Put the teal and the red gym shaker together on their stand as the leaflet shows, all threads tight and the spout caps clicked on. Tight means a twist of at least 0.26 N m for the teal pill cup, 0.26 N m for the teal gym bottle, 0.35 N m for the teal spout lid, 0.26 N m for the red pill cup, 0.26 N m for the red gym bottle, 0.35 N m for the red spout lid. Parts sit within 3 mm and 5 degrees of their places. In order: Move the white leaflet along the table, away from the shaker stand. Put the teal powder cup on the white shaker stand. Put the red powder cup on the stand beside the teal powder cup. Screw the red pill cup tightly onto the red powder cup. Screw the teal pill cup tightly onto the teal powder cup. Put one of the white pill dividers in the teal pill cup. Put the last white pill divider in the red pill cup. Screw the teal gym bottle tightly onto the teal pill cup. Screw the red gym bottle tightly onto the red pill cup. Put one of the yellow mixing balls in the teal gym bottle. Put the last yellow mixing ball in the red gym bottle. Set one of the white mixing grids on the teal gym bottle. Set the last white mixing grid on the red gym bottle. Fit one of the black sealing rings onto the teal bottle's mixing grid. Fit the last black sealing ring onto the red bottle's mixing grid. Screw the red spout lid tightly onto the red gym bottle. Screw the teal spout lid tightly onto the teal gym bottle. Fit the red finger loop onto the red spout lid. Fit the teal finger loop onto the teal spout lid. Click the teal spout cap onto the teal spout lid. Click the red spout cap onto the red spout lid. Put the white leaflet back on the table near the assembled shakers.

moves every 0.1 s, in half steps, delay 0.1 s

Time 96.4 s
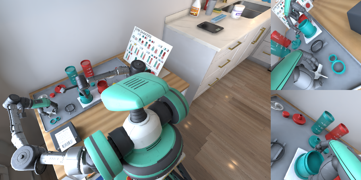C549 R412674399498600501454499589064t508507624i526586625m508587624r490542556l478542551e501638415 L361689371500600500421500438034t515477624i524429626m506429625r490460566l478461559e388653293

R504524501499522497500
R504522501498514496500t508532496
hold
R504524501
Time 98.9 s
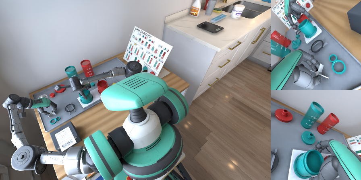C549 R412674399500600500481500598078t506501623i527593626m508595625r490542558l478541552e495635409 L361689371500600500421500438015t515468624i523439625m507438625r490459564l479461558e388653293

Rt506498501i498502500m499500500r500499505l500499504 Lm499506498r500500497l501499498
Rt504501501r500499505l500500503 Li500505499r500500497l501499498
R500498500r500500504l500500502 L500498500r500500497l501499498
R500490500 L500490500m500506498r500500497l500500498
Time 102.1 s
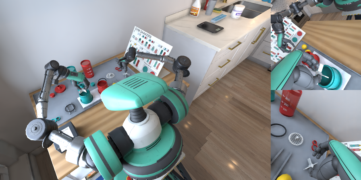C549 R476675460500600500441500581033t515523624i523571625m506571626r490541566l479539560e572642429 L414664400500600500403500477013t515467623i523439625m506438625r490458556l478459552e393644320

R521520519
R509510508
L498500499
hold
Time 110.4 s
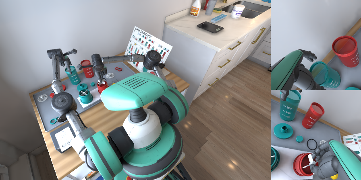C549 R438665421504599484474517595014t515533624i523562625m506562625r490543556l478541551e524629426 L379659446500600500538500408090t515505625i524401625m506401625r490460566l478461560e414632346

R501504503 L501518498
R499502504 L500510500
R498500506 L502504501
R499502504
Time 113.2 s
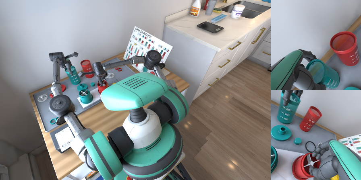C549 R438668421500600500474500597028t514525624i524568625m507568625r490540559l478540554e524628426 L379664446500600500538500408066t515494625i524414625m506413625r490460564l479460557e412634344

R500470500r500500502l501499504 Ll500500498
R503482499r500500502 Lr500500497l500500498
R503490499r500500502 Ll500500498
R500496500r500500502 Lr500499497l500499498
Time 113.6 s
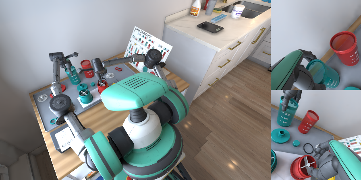C549 R438662421500600500474500597028t515525624i524568625m507568625r490540563l479539559e524626425 L379664446500600500538500408065t515494625i525415625m507414625r490460560l479460554e412633344

Rr500500502
hold
Lr500499498l500499498
hold
L500490500
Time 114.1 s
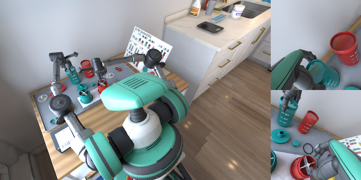C549 R438661421500600500474500597028t515525624i524568625m507568625r490540566l479539559e524626425 L379664446500600500538500408065t515494625i525415625m507414625r490459557l478459552e412633344

L500478500r499498499l500499500
L503468499
L501462498
L500468500
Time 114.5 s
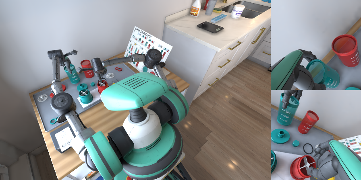C549 R438661421500600500474500597028t515525624i524568625m507568625r490540566l479539559e524626425 L379659446500600500539500408065t515494625i525415625m507414625r490457556l478458551e414632345

L500478500
hold
L501494498
hold
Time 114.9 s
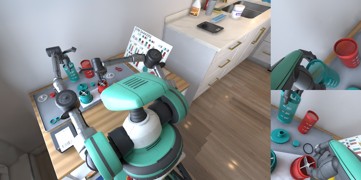C549 R438661421500600500474500597028t515525624i524568625m507568625r490540566l479539559e524626425 L379655446500600500538500408065t515494625i525415625m507414625r489457556l478458551e419630348

hold
R497488505500498500500t500497500i500503500m500504500
R491478513502492501500t500491500i500509500m500509500
R482468524504476501500t500486500i500514500m500514500
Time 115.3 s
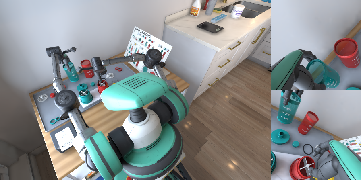C549 R437660422500600500473500596032t515524624i524570625m507570625r490540566l479539559e524625425 L379655446500600500538500408065t515494625i525415625m507414625r489457556l478458551e418630348

R471462536506462502500t500483500i500517500m500517500
R461462548507454504500t500482500i500517500m500517500
R455468557507448504500t500482500i500517500m500517500e511510509
R451478563506446506500t500488500e509514508
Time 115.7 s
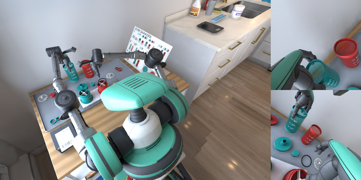C549 R430652430498600504446495584072t515503624i524591625m507591625r490540566l479539559e526625425 L379655446500600500538500408065t515494625i525415625m507414625r489457556l478458551e418630348

R449488567506446509500e502520508
R448494568506446509500
R448496568506446509500 L503496499
R448500568503446509500 L506492494498498499500
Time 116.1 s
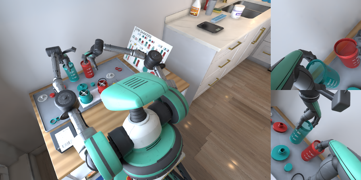C549 R420650443492600506421490560090t515494624i524599625m507599625r490540566l479539559e525629427 L379655446500600500539500408065t515494625i525415625m507414625r489457556l478458551e418630348

R446502567503448509500 L511482483498496499500
R453504560503452509500 L521468468500488500500
R461508548503460509500 L531458453500480500500
R471508533502474508500 L543450442500474500500e461456431
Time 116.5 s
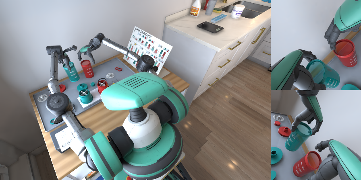C549 R408650459484599504404484522090t515494624i524600625m507599625r490540566l479539559e513635423 L382651441500600500545500410065t515494625i525415625m507414625r489457556l478458551e412628342

R481510521501486506500 L550448435500470500500e472454434
R493506510501494503500 L553450427498468499500e482456440
L554454425498466499500e490458446
L556460427498466499500e497460450
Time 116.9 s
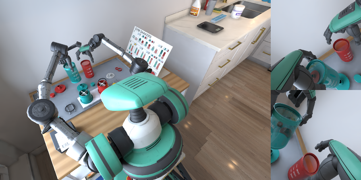C549 R405652463481598502403481512090t515494624i524600625m507599625r490540566l479539559e503635416 L391642429500600501561501421065t515494625i525415625m507414625r489457556l478458551e405619327

L558466423498468499500
R500500500 L559476422497468498500
L557484425497466498500
L550494432496470499500e505478470
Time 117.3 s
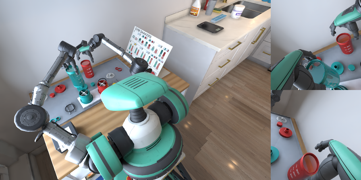C549 R405652463481598502403481512090t515494624i524600625m507599625r490540566l479539559e503635416 L404635410500600501581501441065t515494625i525415625m507414625r489457556l478458551e404612316

L542498444497478501500e505482474
L530500462498486499500e503490485
L518500476
L508500488497498498500
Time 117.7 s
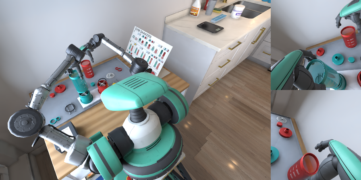C549 R405652463481598502403481512090t515494624i524600625m507599625r490540566l479539559e503635416 L412635400500600501589501454065t515494625i525415625m507414625r489457556l478458551e404608310

hold
L503498499
hold
hold
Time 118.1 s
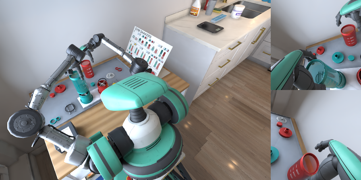C549 R405652463481598502403481513090t515494624i524600625m507599625r490540566l479539559e503635416 L413635399500600500589500454065t515494625i525415625m507414625r489457556l478458551e404608309

hold
R497498501 L499498502
R493500503 L499500502
R491508503 L496508502
R491518503 L494516501
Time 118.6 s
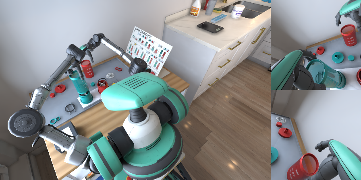C549 R404652464481598502403481513090t515494624i524600625m507599625r490540566l479539559e501634414 L413635399500600499589499454065t515494625i525415625m507414625r489457556l478458551e404608310

R491526503 L496524502
R493530503 L499528502
R498528503 L500526500
R502524501 L502522501
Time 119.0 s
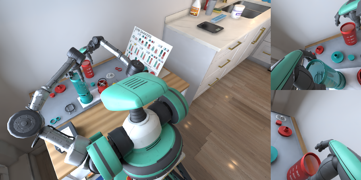C549 R402658464481598502403481513090t515494624i524600625m507599625r490540566l479539559e498636412 L412640400500600499589499454065t515494625i525415625m507414625r489457556l478458551e403610310

R501518498 L502514501
R501512498 L501508498t503466495i497517498
L499504497
hold
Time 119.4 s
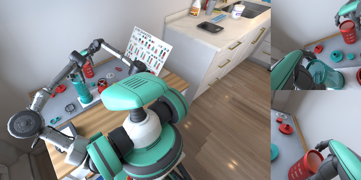C549 R402662465481598502403481513090t515494624i524600625m507599625r490540566l479539559e501639416 L412644400500600499589499454065t515494625i524415625m507414625r489457556l478458551e402612309

hold
hold
L500502500
L501508498500502500500
L501510498500520500500
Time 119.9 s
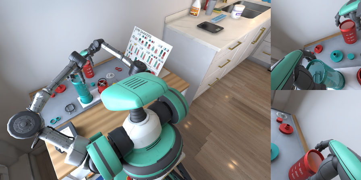C549 R402662465481598502403481513090t515494624i524600625m507599625r490540566l479539559e501640416 L412644400500600500589500454065t516494625i523415625m506414625r489457556l478458551e401612309

L500510500500542500500
L500508500500568500500t500466495m500516497
L501508498500590500500
L499508497500598500500
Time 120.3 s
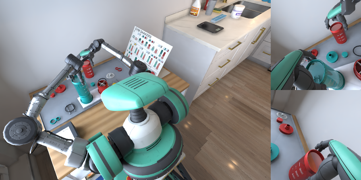C549 R402662464481598502403481513090t515494624i524600625m507599625r490540566l479539559e501640416 L412644400500600500572500430065t517494625i523415625m506414625r489457556l478458551e398616304

L499506497500600500500
L499506497500600500500t498466495i499517499
L499508497500600500500
L498506496501600498500
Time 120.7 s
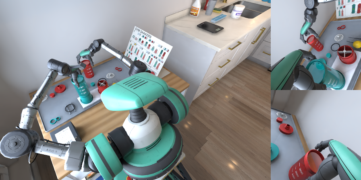C549 R402662464481598503403481513090t515494624i524600625m507599625r490540566l479539559e501640416 L412645399499600499506499400065t517494625i523415625m506414625r489457556l478458551e392627299

L497506498499600497500
L497508498498600499500
L498508499500596500500
L498508499500580500500
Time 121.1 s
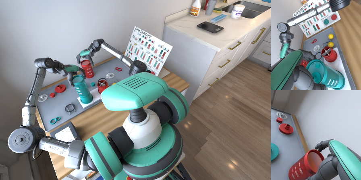C549 R402662464481598503403481513090t515494624i524600625m507599625r490540566l479539559e501640416 L412645399500600500437500422065t515494625i524415625m506414625r489457556l478458551e391634307

L497508498500558500500
L498508499498532499500
hold
hold
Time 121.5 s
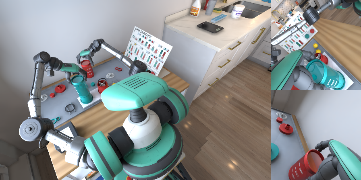C549 R402662464481598503403481513090t515494624i524600625m507599625r490540566l479539559e501640416 L412645399500600501411501455065t515494625i523415625m506414625r489457556l478458551e394635317

hold
L497498501t500483499i499509500m500509499
Lt501500500i500501500m500501500
L500496500t500501500i500499500m500499500
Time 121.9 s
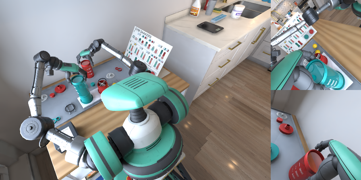C549 R402662464481598502403481513090t515494624i524600625m507599625r490540566l479539559e501640416 L412645399501600499410500457066t514494625i524414625m506413625r489457556l478458551e394635318

L501494498t500501500i500498500m500498500
L501494498t500501500i500498500m500498500
L500496500502498501500t500502500i500497500m500498500
L502498501500480500500t500507500i500491500m500492500r500502504l501502502
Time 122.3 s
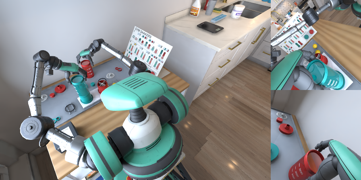C549 R402662464481598503403481513090t515494624i524600625m507599625r490540566l479539559e501640416 L412644399500600500410500457071t515497624i524412625m506411625r489457556l478458551e394635318

L500500500499458502500r500501503l500501503
L500500500499432502500r500502507l501502505
L503498499500412500500l500501503e484492430
L503498499500402500500r500500504
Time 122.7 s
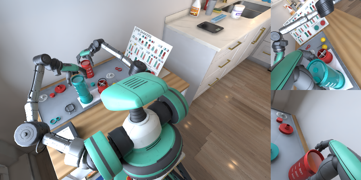C549 R402662465481598502403481513090t515494624i524600625m507599625r490540566l479539559e501640416 L412644399500600499433499426086t514504624i524403625m506404625r490459561l478460555e392635311

L502498501500402500500r500500502l500500502
L501498503501402498500t501499500r500500502e504470462
L501500503502402501500
L502498501500402500500r500500502l501500502
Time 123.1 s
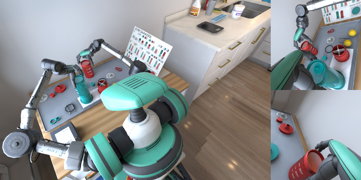C549 R402662465481598502403481513090t515494624i524600625m507599625r490540566l479539559e501640416 L412644399500600499501499400085t515503624i524403625m506403625r490459565l478460557e391630300

L502500501500402500500
L501500503500402500500e525454535
L501500503497404501500l500501501
L500498500497422501500
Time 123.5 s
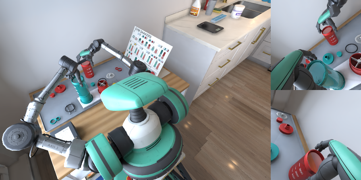C549 R402662464481598502403481513090t515494624i524600625m507599625r490540566l479539559e501640416 L412644400501600500561500420085t515503624i524403625m506403625r490459566l479460559e395622303

L500500500499444502500e525472535
L498500499499468502500
L501498498
hold
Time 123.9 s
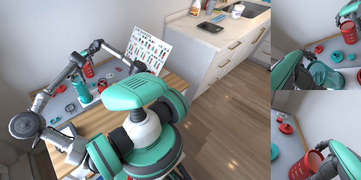C549 R402662465481598502403481513090t515494624i524600625m507599625r490540566l479539559e501640416 L411644400500600500589500455085t515503624i524403625m506403625r490459566l478461560e400616311

hold
Lt500497500i500503500m500503500
Lt500492500i500508500m500509500
Lt500488500i500512500m500512500
Lt500489500i500512500m500512500
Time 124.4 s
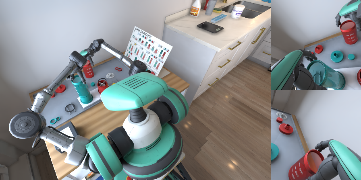C549 R402662464481598502403481513090t515494624i524600625m507599625r490540566l479539559e501640416 L412644400500600500589500455078t515500625i524407625m506407625r490459566l478461560e400615311

Lt500498500i500500501m500501500
L500502500t500486500i499503500m500504499r500500498l501499498
L500504500t501473498i499509500m500510498r500500497
L501506498t501468496i499514499m500515498l501499497
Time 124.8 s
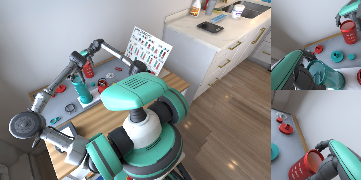C549 R402662464481598502403481513090t515494624i524600625m507599625r490540566l479539559e501640416 L412644400500600500589500454068t515495624i524412626m506412625r490459566l478461559e400615311

L500508500i499514499m500515498r500500497
Lt501467495i499517498m500518497r500500497l500500498
Ll500500498
Li499516499r500500497l500500498
hold
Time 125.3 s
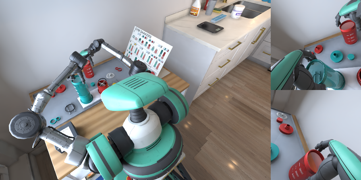C549 R402662464481598503403481513090t515494624i524600625m507599625r490540566l479539559e501640416 L412644400500600500589500455065t515493625i524414625m506413625r490459562l479460556e400616311

L498510499r500499497l500499498
L498512499500504500500
L500510500498522499500
L500508500498542499500r500499498l500499498
L498508499500568500500
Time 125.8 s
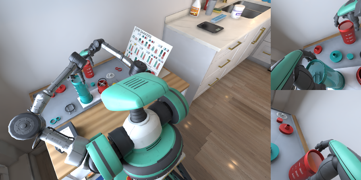C549 R403662464481598503403481513090t515494624i524600625m507599625r490540566l479539559e501640416 L412644400500600500586500449065t515493625i524414625m506413625r490459558l478459553e399617310

L501508498500590500500
L499508497500598500500m500516498r500499499
L498508499500600500500
L498508499500600500500
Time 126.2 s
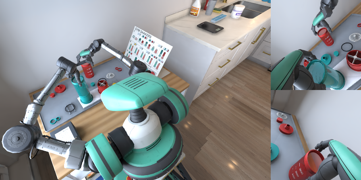C549 R402662464481598503403481513090t515494624i524600625m507599625r490540566l479539559e501640416 L412644399500600499542499409065t515493625i524414625m506413625r490458557l478458551e393625302

L498508499501600498500
L498508499501600498500
L498508499500600500500
L498508499500600500500
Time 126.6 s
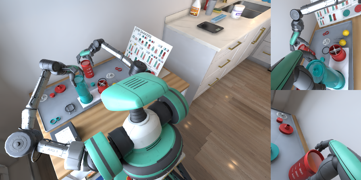C549 R402662464481598503403481513090t515494624i524600625m507599625r490540566l479539559e501640416 L412644399500600499479499402065t516493625i524414625m506413625r490457556l478458551e390634303

L498508499501596498500
L498508499499580497500
L498508499498558499500
L498508499500532500500
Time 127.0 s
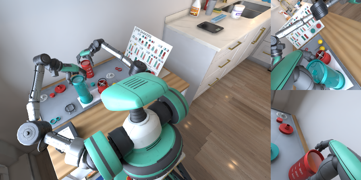C549 R402662464481598503403481513090t515494624i524600625m507599625r490540566l479539559e501640416 L412645399500600500417500445065t516493625i524414625m506413625r490457556l478458551e393637315

hold
hold
L500500500t501475497i499512499m500513498
L499500502t500491500i500504500m500505500
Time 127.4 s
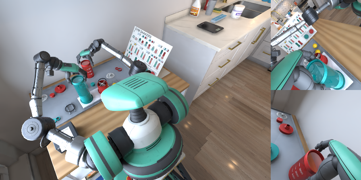C549 R402662464481598503403481513090t515494624i524600625m507599625r490540566l479539559e501640416 L412645399500600501410500457065t515493625i524414625m506413625r490457556l478458551e394637319

L499498502t500501500i500499500m500499500
L500496500t500501500i500499500
L501496498t500501500i500498500m500498500
L501498498500498500500t500501500i500498500m500498500
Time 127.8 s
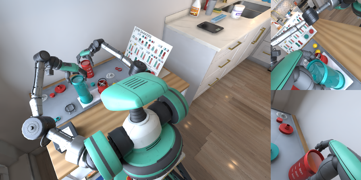C549 R402662464481598502403481513090t515494624i524600625m507599625r490540566l479539559e501640416 L412644399500600500410500457069t515495625i524412625m506412625r490457556l478458551e394637319

L501498498500478500500t500505500i500494500m500494500r500501501l500501501
L500498500500454500500t500508500i500492500m500492500r500502504l500500503
L500498500500428500500t500506500m500494500l501502505
L502498501500408500500r500501507l500501503e484488430
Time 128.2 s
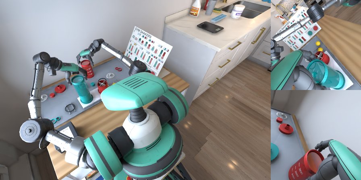C549 R402662465481598502403481513090t515494624i524600625m507599625r490540566l479539559e501640416 L412644399500600500419500442080t515501625i524406625m506405625r490458558l478459552e393637315

L502500501500398500500l501502505
L502500501500396500500r500500504
L502500501500396500500r500500502
L501498503500396500500e509462489
